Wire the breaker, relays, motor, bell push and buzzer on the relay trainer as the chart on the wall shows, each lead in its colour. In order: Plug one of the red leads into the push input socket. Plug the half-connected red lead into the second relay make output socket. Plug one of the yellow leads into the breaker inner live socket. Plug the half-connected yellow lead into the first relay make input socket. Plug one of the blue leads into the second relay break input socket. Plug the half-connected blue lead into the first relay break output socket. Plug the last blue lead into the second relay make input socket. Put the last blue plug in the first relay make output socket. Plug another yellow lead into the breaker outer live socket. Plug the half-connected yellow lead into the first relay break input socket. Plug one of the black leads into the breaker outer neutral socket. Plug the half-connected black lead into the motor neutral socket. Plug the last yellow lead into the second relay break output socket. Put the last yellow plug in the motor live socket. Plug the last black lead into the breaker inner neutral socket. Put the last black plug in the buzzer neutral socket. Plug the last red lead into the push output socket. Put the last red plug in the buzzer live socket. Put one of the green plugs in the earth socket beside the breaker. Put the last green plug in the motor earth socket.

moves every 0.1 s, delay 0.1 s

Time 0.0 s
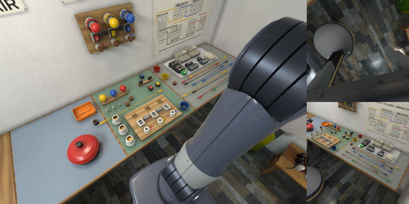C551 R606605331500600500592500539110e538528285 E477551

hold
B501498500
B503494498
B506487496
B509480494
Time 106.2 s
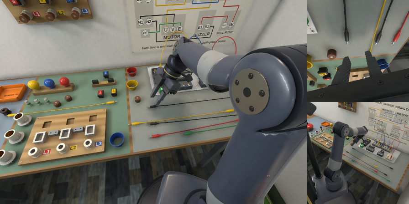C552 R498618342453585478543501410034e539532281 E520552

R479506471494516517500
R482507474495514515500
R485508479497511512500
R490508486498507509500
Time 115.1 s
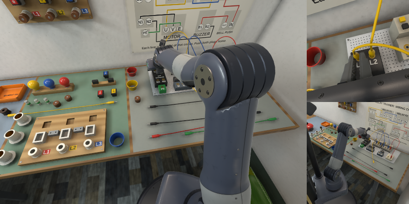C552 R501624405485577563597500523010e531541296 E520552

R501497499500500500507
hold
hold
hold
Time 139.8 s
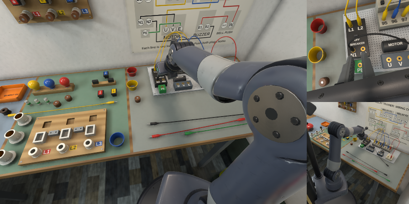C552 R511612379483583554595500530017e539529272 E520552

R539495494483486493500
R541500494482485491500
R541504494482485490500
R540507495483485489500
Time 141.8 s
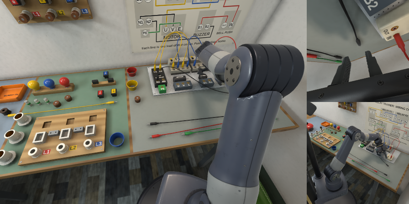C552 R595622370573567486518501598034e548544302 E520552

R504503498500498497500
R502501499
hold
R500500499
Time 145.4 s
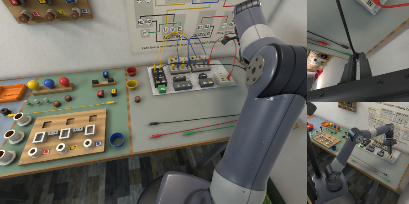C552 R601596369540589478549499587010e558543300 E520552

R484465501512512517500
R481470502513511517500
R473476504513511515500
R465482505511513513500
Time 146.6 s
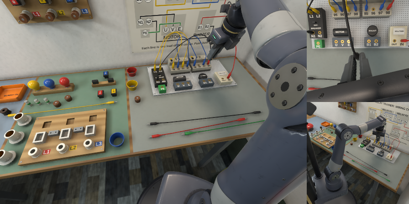C552 R558587376489596525591499542010e550530277 E520552

R469544506518515505500
R473543505517514504500
R479538503514511502500
R485533503511507501500
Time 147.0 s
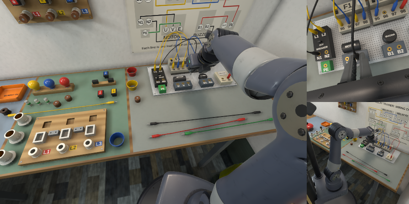C552 R542608380490584554598500518010e546528269 E520552

R492525502506504501500
R497517501503502500500
R499510500
R500506500
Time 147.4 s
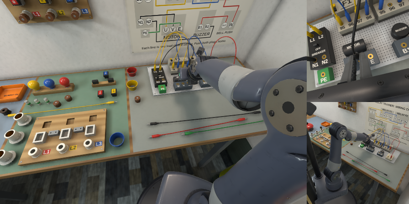C552 R537618381493577563599500510010e544529272 E520552

hold
hold
hold
R501501499503500501500
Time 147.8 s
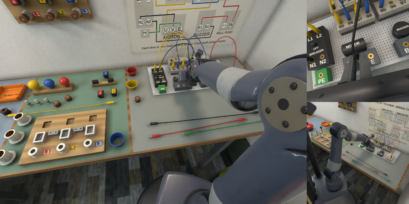C552 R537621381494577564599500510010e544529273 E520552

R501502499505500501500
R501502499
R501502499501500500500
R501503499
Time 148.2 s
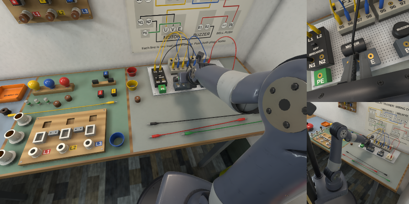C552 R537622381493574567599500510010e544529273 E520552

R501503500
R500503500
R501503499
R501503499
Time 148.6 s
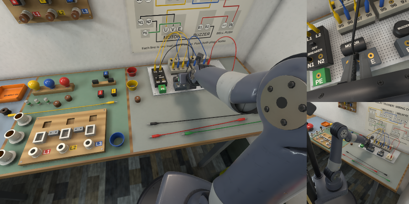C552 R537623381493574567599500510010e544529274 E520552

hold
hold
R501506499
R501511499
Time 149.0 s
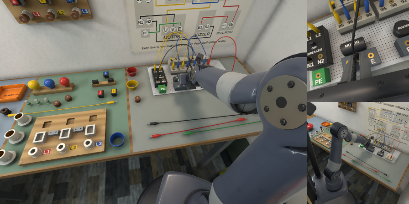C552 R537623381493573568599500510010e544529274 E520552

R501516500
R501518500
R501519500
R501516499
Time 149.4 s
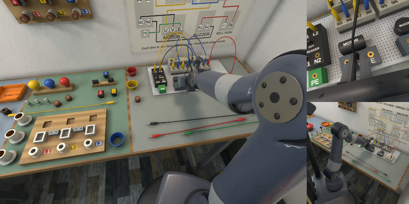C552 R537626381493572569599500510010e544530276 E520552

R501513499
R501510499
R501504499
R501499499
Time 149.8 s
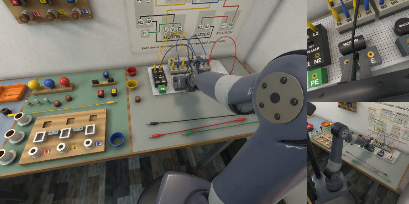C552 R537626381493571570599500510010e544530276 E520552

R501498499
hold
hold
R501498499500500500510
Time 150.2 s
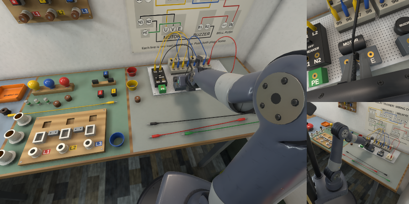C552 R537626381493574567599500510010e544530275 E520552

R501498499500500500507
hold
hold
hold
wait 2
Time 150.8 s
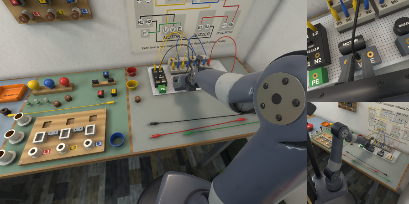C552 R537626381493574567599500510017e544530275 E520552

R501498498
R501494495
R501488491
R501483488500499500500
R501478485498497500500
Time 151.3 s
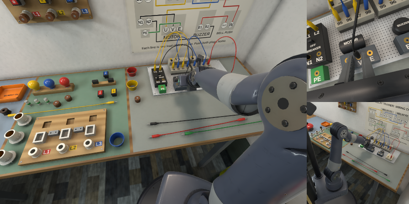C552 R537623379493574567599500510017e544529272 E520552

R501477482495494499500
R499477480492490498500
R496482480489486498500
R493486481486482497500
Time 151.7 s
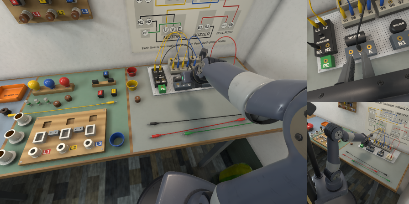C552 R537615372490577563599499517017e545526262 E520552

R489492482485481495500
R486497483486481493500
R482502485486481493500
R478504487486480492500
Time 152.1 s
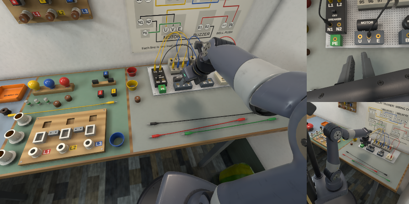C552 R533610364481589542591499542017e545526262 E520552

R474504489487480491500
R471504491488481490500
R468505492489481489500
R466505493490481488500
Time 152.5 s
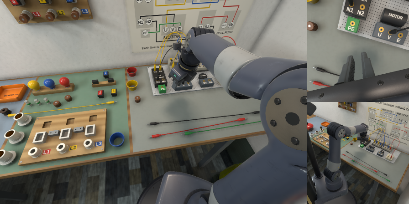C552 R521612358486598514571500570017e542528270 E520552

R464504494491481488517
R462504495491481487500
R461504495492481487500
R458504496494481486500
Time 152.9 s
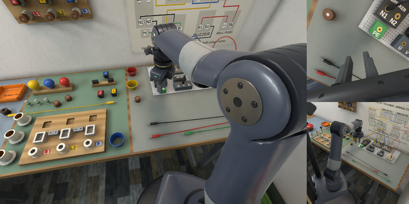C552 R508613356501600500551499586025e532533281 E520552

R458504497495481486500
R457505497496480485500
R458504497497481485500
R456504497498481485500
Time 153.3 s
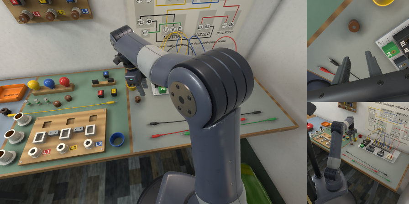C552 R487616355527596495520500598034e517541289 E520552

R457504498499481485500
R457504497501481485500
R458504497502481485500
R459505497503480485500
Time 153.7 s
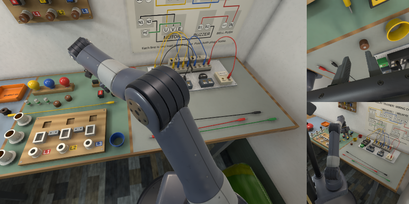C552 R467617354550587505491500600034e498553293 E520552

R461507496504481485500
R463507495505482486500
R468508496505484488500
R475508496505487491500
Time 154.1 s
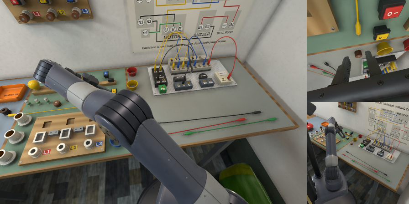C552 R452620352563575523466500594034e482567290 E520552

R484507497503490494500
R492505499502494497500
R497504500
hold
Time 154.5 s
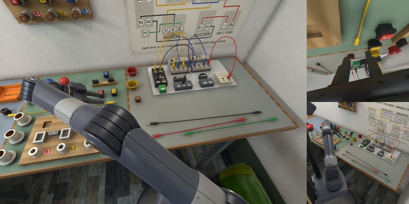C552 R441623351566564539449500586034e476573287 E520552

R501500499500500500500
hold
hold
R501499500
R501499500500500500485
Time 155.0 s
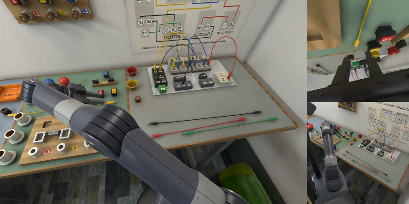C552 R441624351566564539449500586034e475573287 E520552

R503502501500501501500
R506505503499503502500
R509509506499506502500
R512513508498507503500
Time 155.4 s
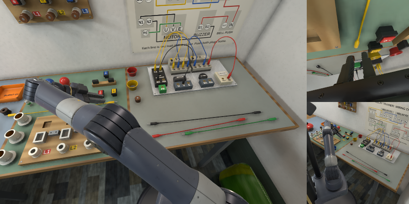C552 R442625352566566537451500587019e476573288 E520552

R512515507498506504500
R511514506499505503500
R508513504499504501500
R506511502
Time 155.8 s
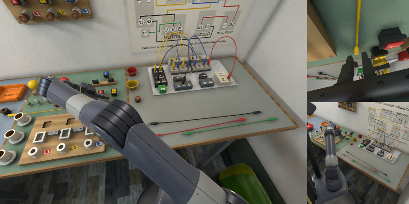C552 R447632355566569529459500591019e477575292 E520552

R504508501500500501500
R502504500
R501502500
hold
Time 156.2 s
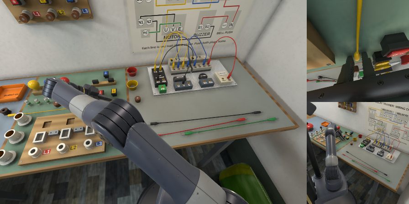C552 R448635356566570529460500592019e478575293 E520552

R500500500500500500481
hold
hold
hold
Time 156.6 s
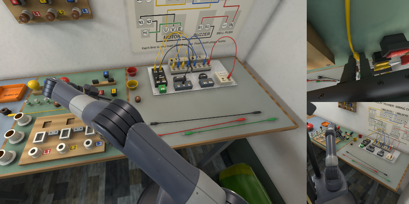C552 R448635356566569529460500592011e478576293 E520552

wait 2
R501496499
R501492499
R504484499500501501500
R510479499500503502500
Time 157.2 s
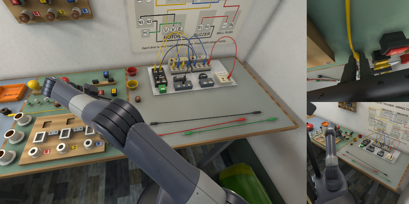C552 R448634356566570529460500592010e478575293 E520552

R520476500499505503500
R529475501498507505500
R538476503497509507500
R545476503497510508500
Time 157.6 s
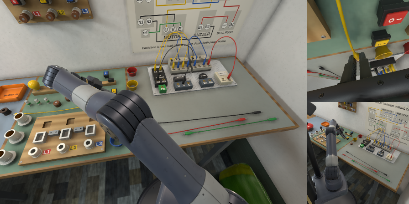C552 R456624356564573523466500594010e485565292 E520552

R548478502498510508500
R548481501498510507500
R549486498499510507500
R550491495499510508500
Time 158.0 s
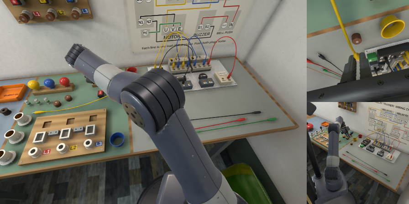C552 R476615357558581511481500598010e501551292 E520552

R550495491499509507500
R550500489499509507500
R550502488500509507500
R551502488500509506500
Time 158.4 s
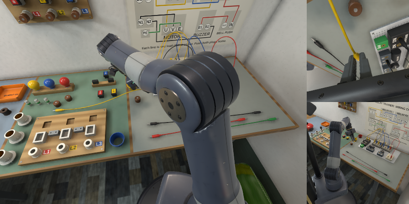C552 R498613354549587502495500600010e517539287 E520552

R551502487500508506500
R551502487500508506500
R550502487501507506500
R551502487501506505500
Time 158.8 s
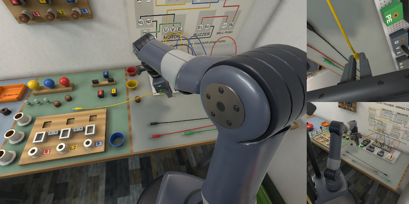C552 R520615349540592496508500600010e530532279 E520552

R551502487501506504500
R551502487500505503500
R551502487500505503500
R551502487501505503500
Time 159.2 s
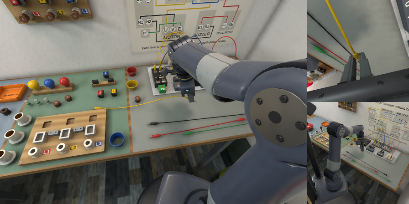C552 R539616344533594494516500599010e540528270 E520552

R550502487501505503500
R550502486501504503500
R551503487501504503500
R551503487501505503500
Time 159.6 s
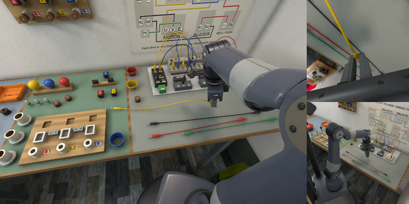C552 R564617338527596493524500597010e546527264 E520552

R551503487501505503500
R550502487501504503500
R550502488501505503500
R547502491501506503500
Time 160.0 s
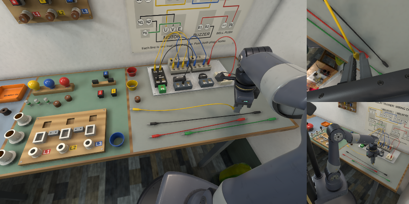C552 R586619332521598493531500595010e550527263 E520552

R537502500502507505500
R523500511504510507500
R505498525505514509500
R491497537506516511500
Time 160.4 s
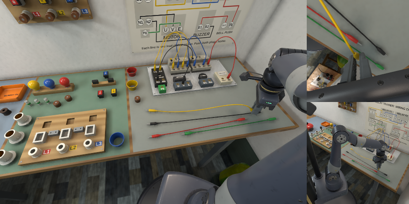C552 R602620332511599495542500591010e557528268 E520552

R481497546508518512500
R476496550510519513500
R474495552512520512500
R475495551512520511500
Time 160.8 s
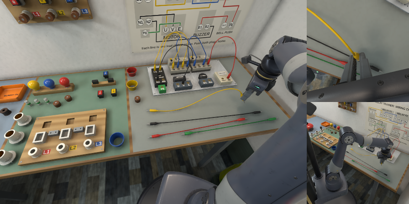C552 R595618351494600505565500576010e561532278 E520552

R474495552513520511500
R474495552514520510500
R474495552515520509500
R474494552516520507500
